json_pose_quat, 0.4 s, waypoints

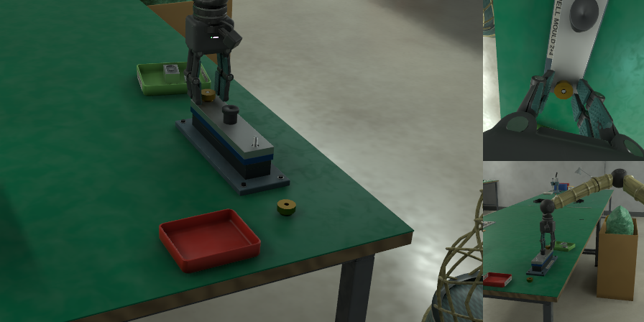R 814 -109 91, 0 0 -100, 99 17 0, 43. Base. Camera 1086 1313 716, -21 -86 -47, -98 21 4
{"arm": {"position": [0.814, -0.109, 0.091], "rotation": [0.000, -0.645, -0.764, 0.000], "gripper": 0.043}, "base": [0.000, 0.000, 0.000]}

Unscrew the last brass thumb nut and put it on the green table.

{"arm": {"position": [0.814, -0.110, 0.091], "rotation": [0.002, -0.725, -0.689, 0.000]}}
